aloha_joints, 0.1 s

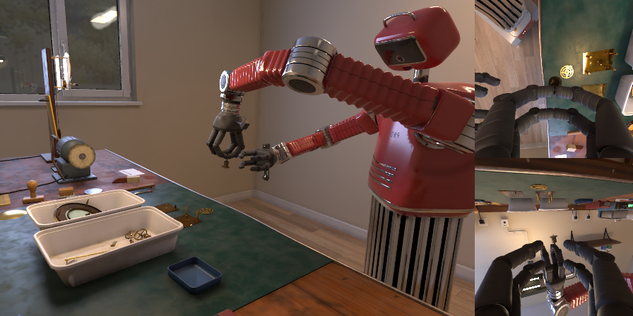R joints 48 61 -66 116 11 9 -37, 522 -94 141, 50 86 0, -86 50 0, 30, tips 18 -23 147, 18 23 146, -18 23 146, -18 -23 146. L joints 114 7 -109 71 -70 79 103, 592 -5 171, 12 -1 -99, 72 69 8, 0, tips 18 8 130, 18 -7 130, -18 -6 129, -18 6 129. Torso joints 451. Camera 440 992 375, 11 -97 -20, -99 -11 2
[1.988, 0.125, -1.907, 1.232, -1.229, 1.371, 1.790, 0.00, 0.018, 0.008, 0.130, 0.018, -0.007, 0.130, -0.018, -0.006, 0.129, -0.018, 0.006, 0.129, 0.840, 1.057, -1.160, 2.024, 0.185, 0.165, -0.646, 0.24, 0.018, -0.023, 0.147, 0.018, 0.023, 0.146, -0.018, 0.023, 0.146, -0.018, -0.023, 0.146, 0.451]

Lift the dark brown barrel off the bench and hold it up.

[1.975, 0.073, -1.874, 1.149, -1.146, 1.417, 1.891, 0.00, 0.018, 0.003, 0.127, 0.018, 0.002, 0.125, -0.018, 0.001, 0.125, -0.018, -0.001, 0.125, 0.840, 1.057, -1.160, 2.023, 0.185, 0.165, -0.645, 0.24, 0.018, -0.024, 0.146, 0.018, 0.023, 0.146, -0.018, 0.023, 0.146, -0.018, -0.023, 0.146, 0.451]
